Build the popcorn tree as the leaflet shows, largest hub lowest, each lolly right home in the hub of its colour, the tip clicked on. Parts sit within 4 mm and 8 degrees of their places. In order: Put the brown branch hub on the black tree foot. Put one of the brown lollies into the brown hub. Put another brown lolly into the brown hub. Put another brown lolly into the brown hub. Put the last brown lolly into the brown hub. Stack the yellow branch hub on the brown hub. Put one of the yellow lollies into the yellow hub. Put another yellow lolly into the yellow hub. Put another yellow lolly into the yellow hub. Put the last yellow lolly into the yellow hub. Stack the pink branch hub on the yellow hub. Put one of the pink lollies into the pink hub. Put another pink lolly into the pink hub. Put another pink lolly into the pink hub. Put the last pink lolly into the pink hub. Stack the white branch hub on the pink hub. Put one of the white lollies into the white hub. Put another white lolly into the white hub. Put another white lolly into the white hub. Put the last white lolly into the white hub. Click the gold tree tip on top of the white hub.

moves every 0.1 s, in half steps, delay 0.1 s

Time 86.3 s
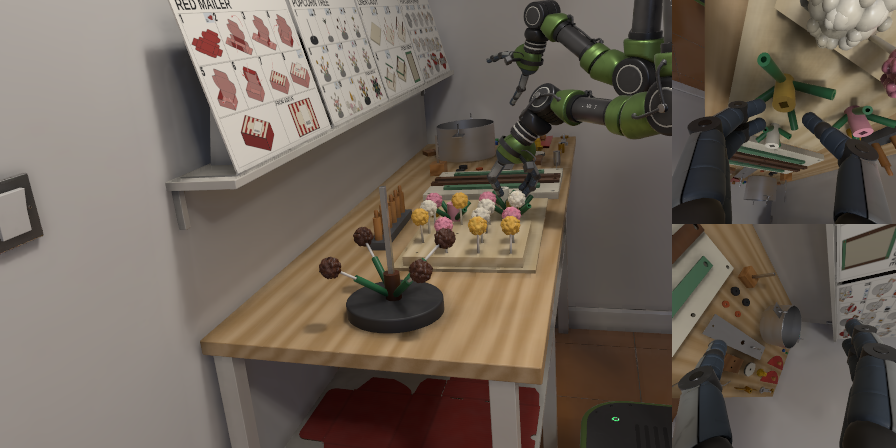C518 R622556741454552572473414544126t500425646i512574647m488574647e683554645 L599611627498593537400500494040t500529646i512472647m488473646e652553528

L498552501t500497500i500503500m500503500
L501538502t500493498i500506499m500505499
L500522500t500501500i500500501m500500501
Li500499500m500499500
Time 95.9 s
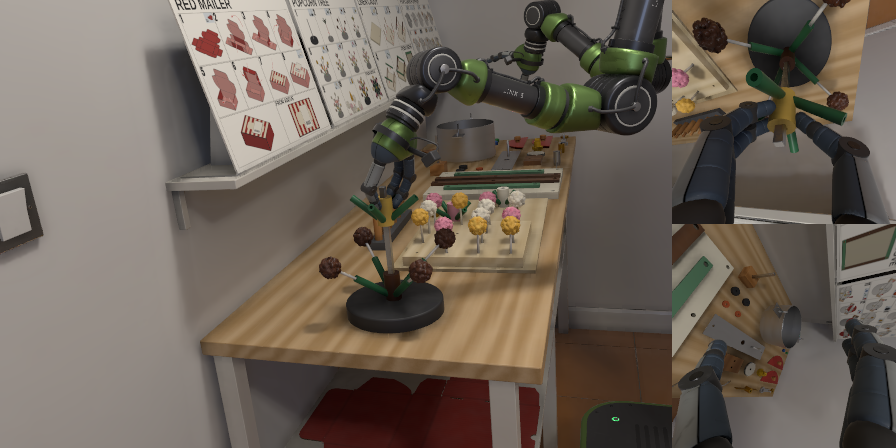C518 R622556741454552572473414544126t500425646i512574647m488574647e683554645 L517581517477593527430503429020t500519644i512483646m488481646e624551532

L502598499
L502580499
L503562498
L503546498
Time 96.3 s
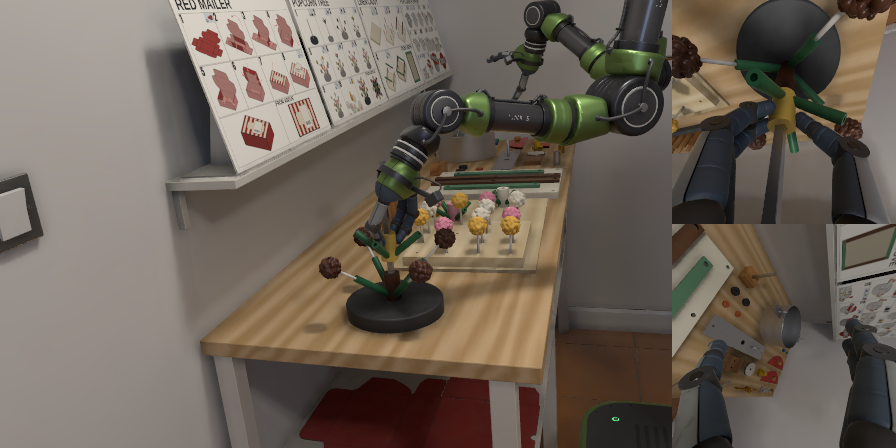C518 R622556741454552572473414544126t500425646i512574647m488574647e683554645 L517597517477593527430503429020t500519644i512483646m488481646e627552533

L502528499
hold
hold
hold
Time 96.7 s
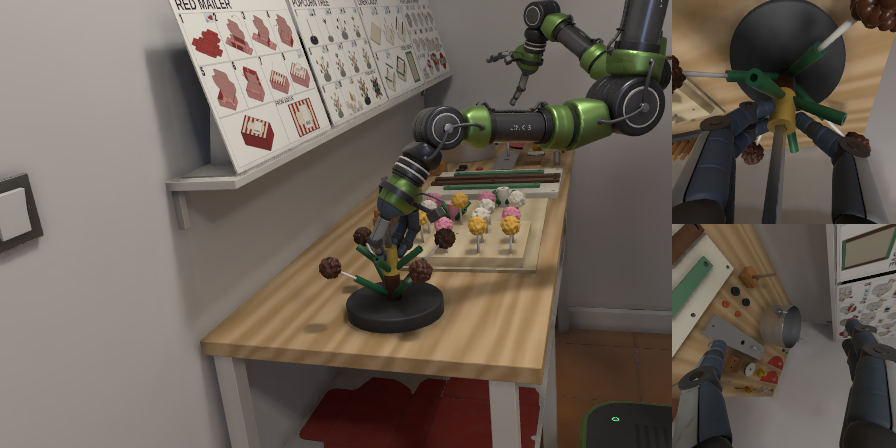C518 R622556741454552572473414544126t500425646i512574647m488574647e683554645 L518602517477593527430503429020t500519644i512483646m488481646e627552533

L502504499
hold
Lt500483493i500516493m500518493
L502502499t500494498i500506498m500506498
L502500499t500501500i500499500m500499500
Lt500502500i500498500m500498500
Lt500503500i500497500m500497500
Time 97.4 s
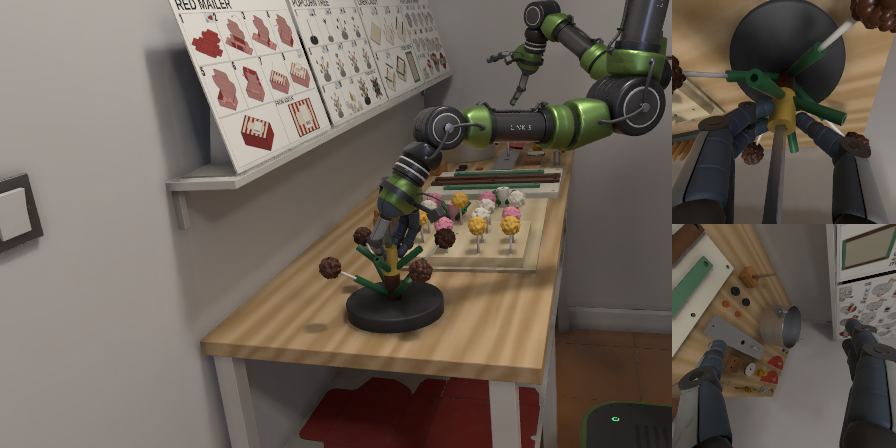C518 R622556741454552572473414544126t500425646i512574647m488574647e683554645 L518602517477593527430503429023t500520644i512481646m488479647e627552533

Lt500504500i500496500m500497500
Lt500508501i500491501m500494500
Lt500510501i500493500
Lt500510501i500495500
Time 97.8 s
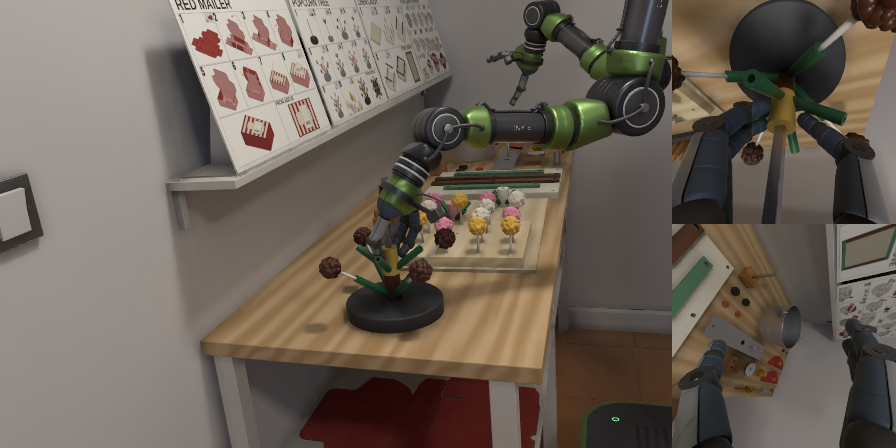C518 R622556741454552572473414544126t500425646i512574647m488574647e683554645 L517602517477593527430503429034t500526645i512475647m488474647e627552533

hold
Lt500501500
L503494498t500497500
L507476493t500495499i500503499m500503499
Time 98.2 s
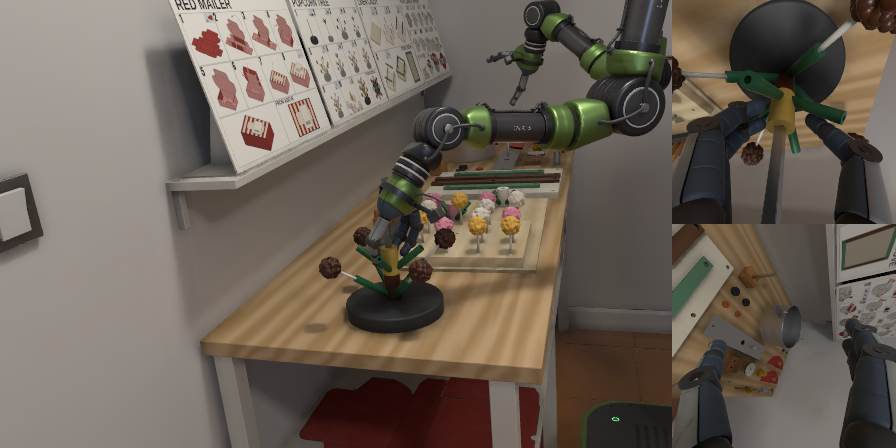C518 R622556741454552572473414544126t500425646i512574647m488574647e683554645 L518602517477593527430503429043t500532645i512472646m488472647e627552533

L517456489t500493499i500505499m500505499
L536436496502498496500t500497499i500502499m500502499
L559428510503496491500t500504501i500496501m500495501
L584436531506492487500t500508501i500491501m500491501
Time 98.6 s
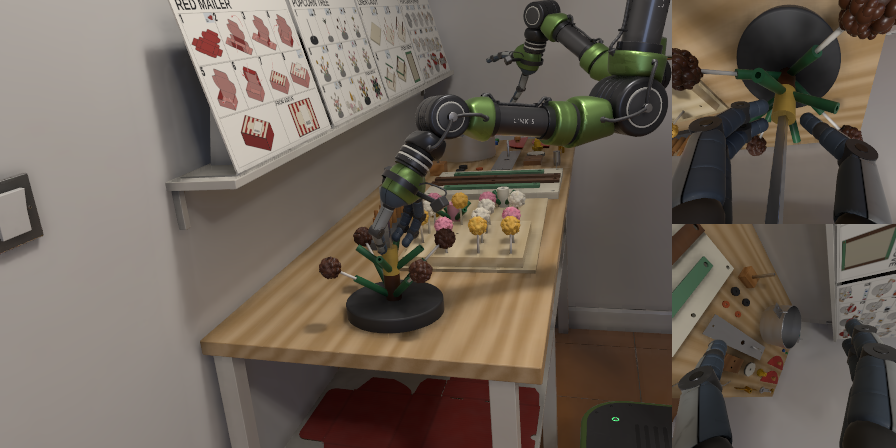C518 R622556741454552572473414544126t500425646i512574647m488574647e683554645 L520596516477593527430504429034t500527644i512475645m488475646e628552533

L603454553508490483500t500508501m500492501
L615470568510488479500m500495500
L623484576512488478500t500502500
L624494577513488475500
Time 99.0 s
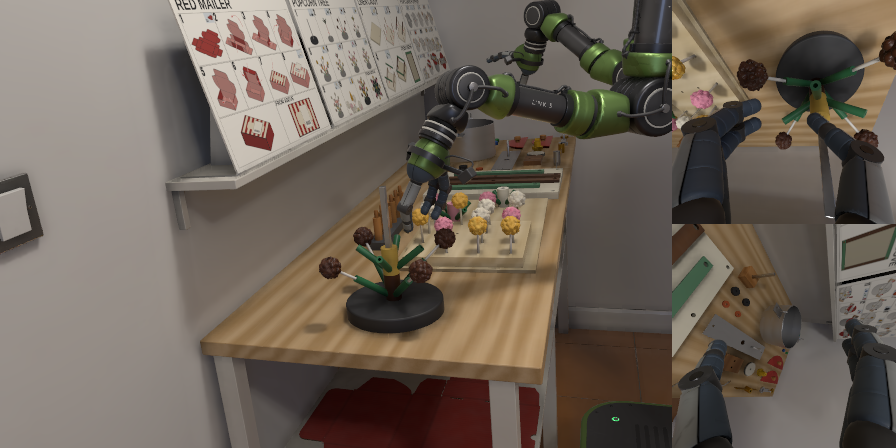C518 R622556741454552573473414544126t500425646i512574647m488574647e683554645 L535589524483594530435512425051t500535646i512467646m488467647e637554536

L624504577513488475500
L624512577513488475500
L623520576511488476500
L623530576512488478500
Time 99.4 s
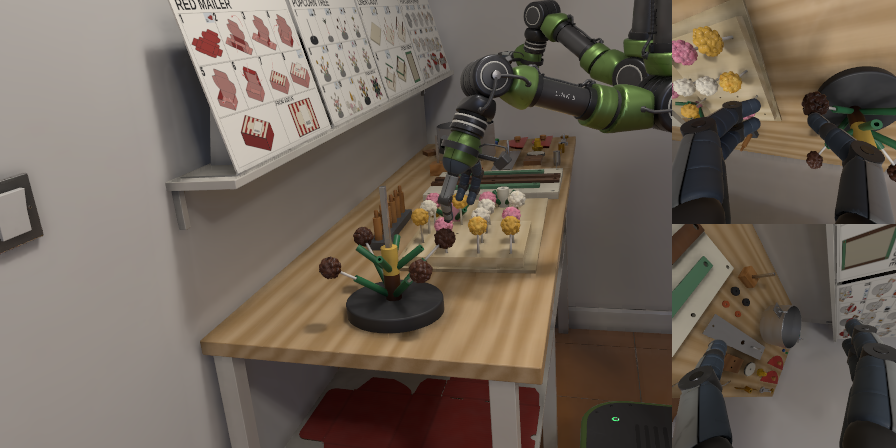C518 R622556741454552572473414544126t500425646i512574647m488574647e683554645 L554589536493593535442524422052t500535645i512466646m488466647e650554538

L619536573512488478500
L610540567510490479500
L595540558510490482500
L573542546507494486500
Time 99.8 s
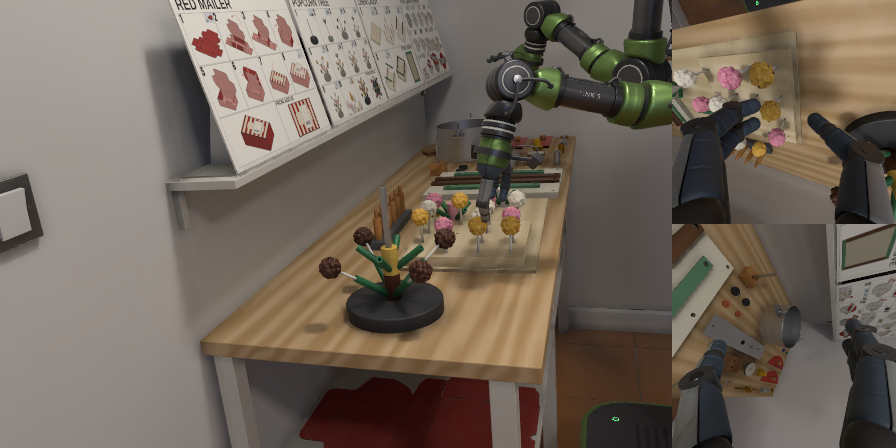C518 R622556741454552572473414544126t500425646i512574647m488574647e683554645 L571595547500592539450534421052t500535645i512466646m488466647e664553538

L549542535
L529534522
L513524513
hold
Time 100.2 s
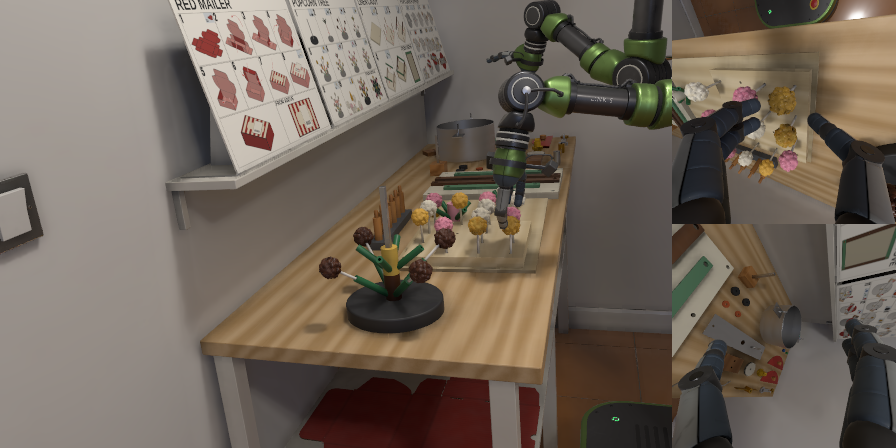C518 R622556741454552572473414544126t500425646i512574647m488574647e683554645 L579601553504591542453539420052t500535645i512466646m488466647e670551536

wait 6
L501500497
hold
hold
hold
L505514504
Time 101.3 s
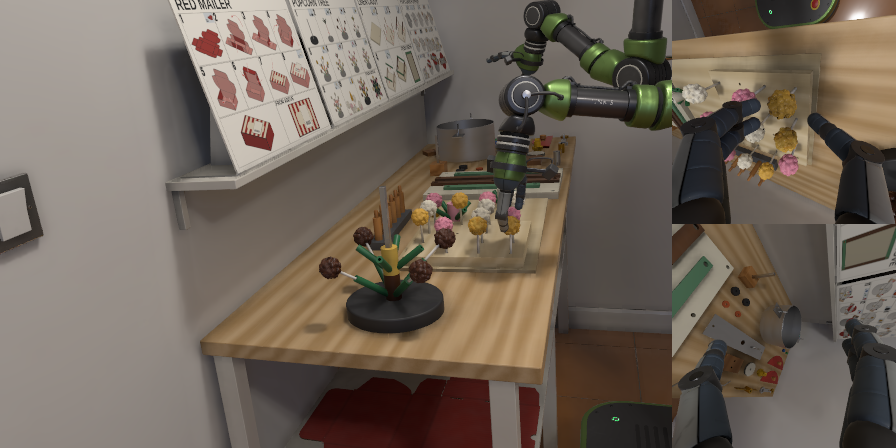C518 R622556741454552572473414544126t500425646i512574647m488574647e683554645 L579602553504591542453539420052t500535645i512466646m488466647e671551535

L507528510t500496500i500504500m500504500
L510538515t500497500i500502500m500502500
L510538515t500494499i500504499m500505499
L507528510t500499500i500501500m500501500
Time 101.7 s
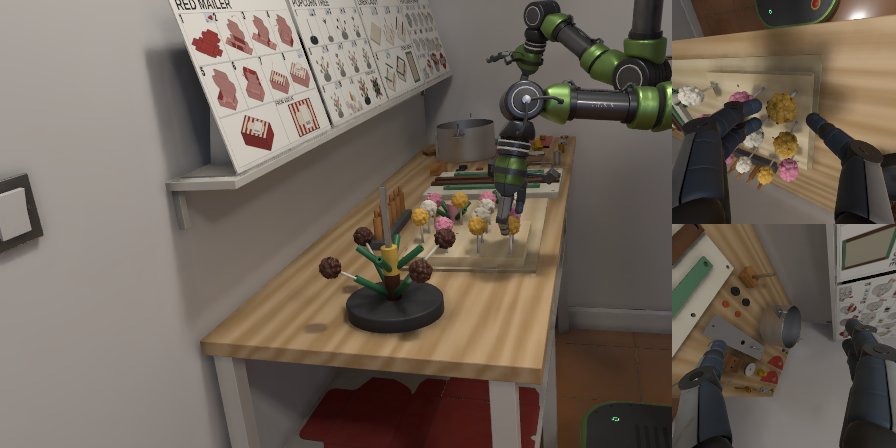C518 R622556741454552572473414544126t500425646i512574647m488574647e683554645 L580605554504591542453539420048t500533646i512468646m488468647e671551535

Lt500496500i500503500m500504500
Lt500499500i500500501m500501500
Lt500495499i500503500m500503500
Lt500495500i500506500m500505500
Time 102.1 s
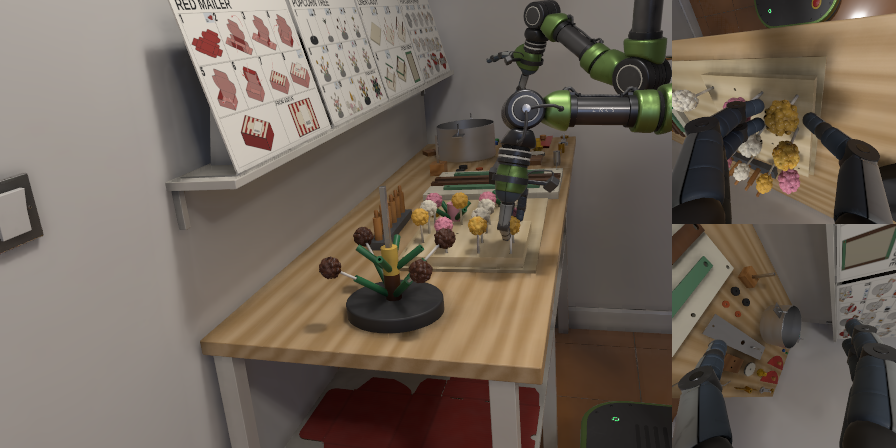C518 R622556741454552572473414544126t500425646i512574647m488574647e683554645 L580609556504591542453539421042t500529645i512471646m488471646e672551534

Li500510500
Lt500497501i500505500m500504500
Lt500499500i500500499m500501500
Lt500495498i500501499m500502499
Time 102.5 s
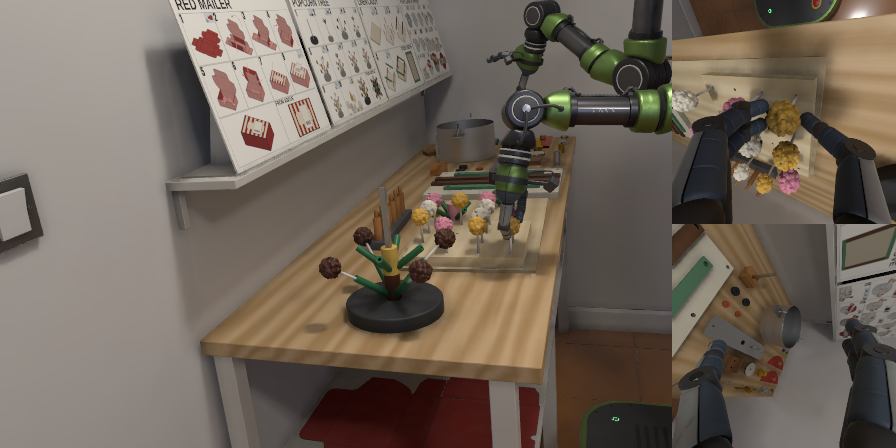C518 R622556741454552572473414544126t500425646i512574647m488574647e683554645 L580609556504591542453539421035t500526646i512475647m488474647e672551534

Lt500492497i500504498m500505498
Li500506499
Lt500493498i500507498m500507498
Li500507499m500507499
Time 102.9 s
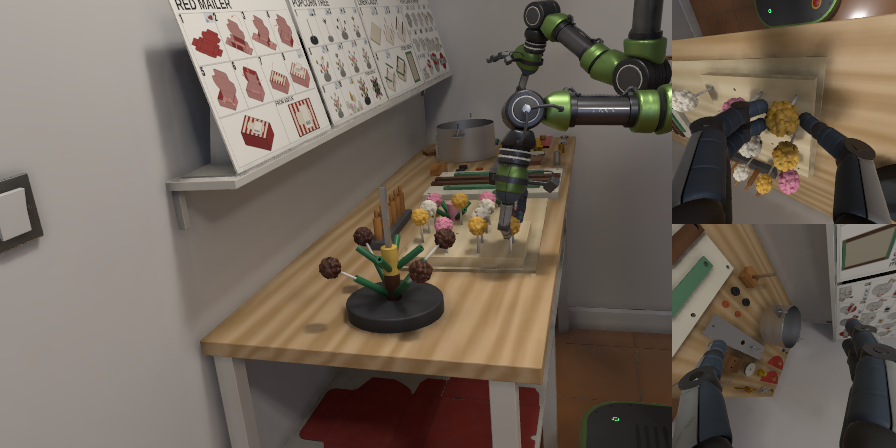C518 R622556741454552572473414544126t500425646i512574647m488574647e683554645 L580609556504591542453539420033t500524645i512475646m488474646e672551534

Lm500506499
Li500506499
hold
hold
L502484499t500491497i500508498m500508498
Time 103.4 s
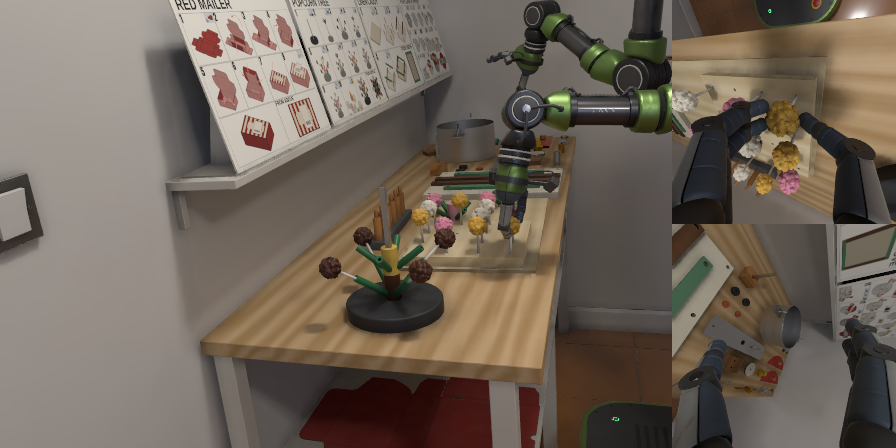C518 R622556741454552572473414544126t500425646i512574647m488574647e683554645 L580609556504591542453539421032t500524644i512475646m488475646e672551534

L502468499t500490497
L502450499i500509498m500509498
L502442499
L502444499
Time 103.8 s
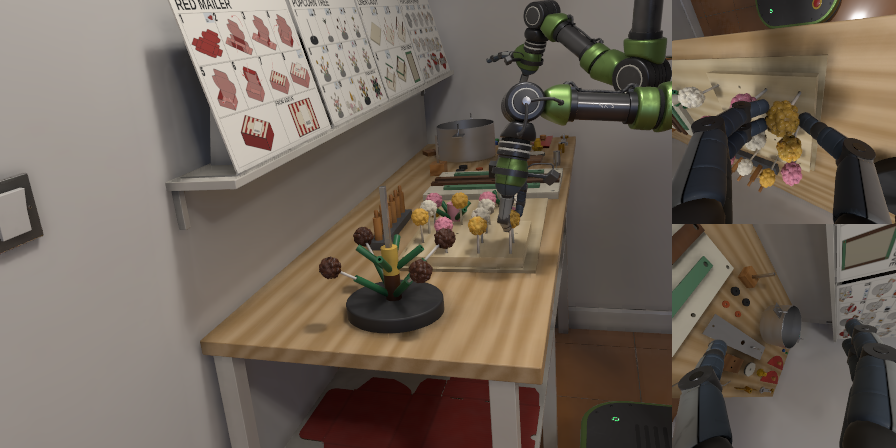C518 R622556741454552572473414544126t500425646i512574647m488574647e683554645 L580604556504591542454539420031t500524644i512476646m488476646e672551534

L503452501
L502468499
L502482499
hold
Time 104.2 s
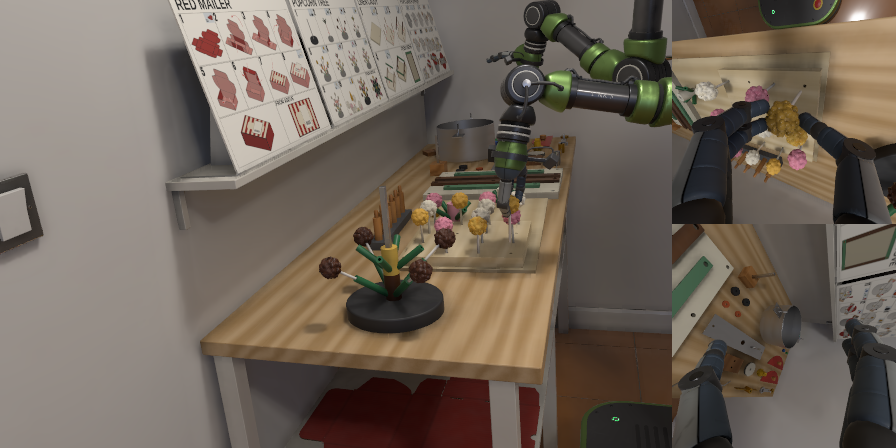C518 R622556741454552572473414544126t500425646i512574647m488574647e683554645 L580597556504591542453539420031t500524644i512476646m488476646e671551534

L502496499
hold
hold
L493486481503498508500
L484472460508496516500
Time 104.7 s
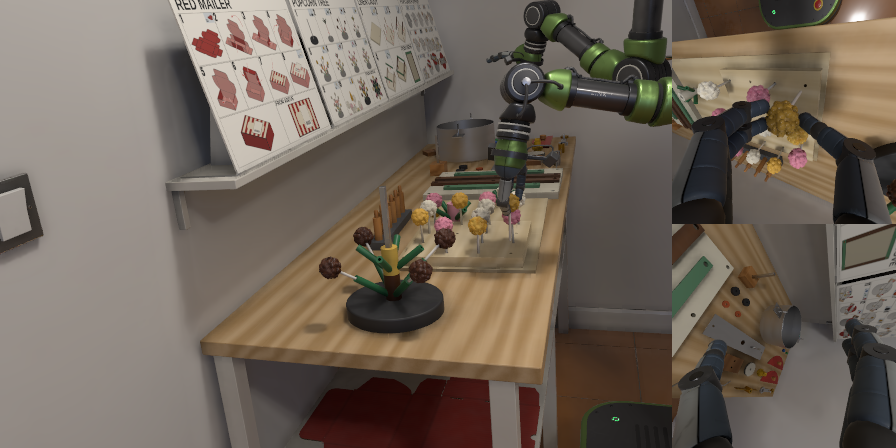C518 R622556741454552572473414544126t500425646i512574647m488574647e683554645 L580597556504591542453539420031t500524644i512476646m488476646e671551534

L471454433513494527500
L461444413517492534500
L454436399520490542500
L448436390519490545500
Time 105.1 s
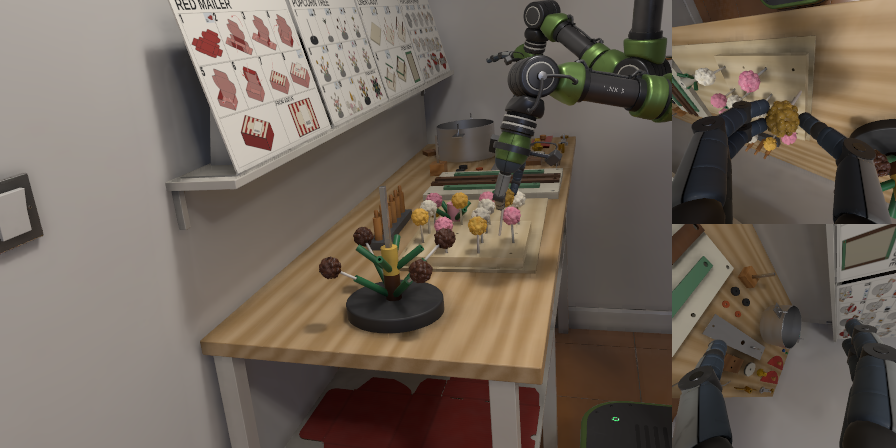C518 R622556741454552572473414544126t500425646i512574647m488574647e683554645 L575590547491587548451538422031t500524644i512476646m488476646e673550538

L448442386520490549500
L446450383520488549500
L446462383520488549500
L446474383520488549500
